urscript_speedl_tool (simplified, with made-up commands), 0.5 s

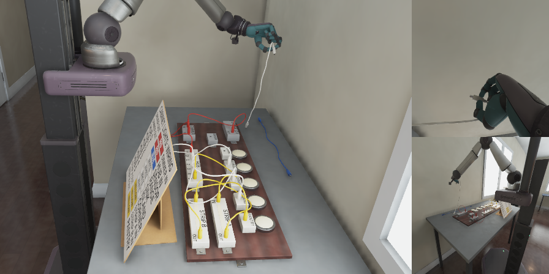R 286 316 1378, 47 54 -70, 88 -39 28, 1, tips 18 34 106, 19 56 108, 6 45 63, -10 43 56, -22 42 51. Base. Camera 1510, 3 46 89, 100 -6 0

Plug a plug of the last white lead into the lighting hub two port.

speedl(in_tool([-0.129, -0.146, 0.136, -0.24, -0.28, -0.32]), a=5)
rq_move(255)
set_thumb([0.000, 0.000, 0.000])
set_index([0.000, 0.000, 0.000])
set_middle([0.000, 0.000, 0.003])
set_ring([0.001, -0.001, 0.003])
set_little([0.001, -0.001, 0.003])
set_base([0.000, 0.000, 0.000])
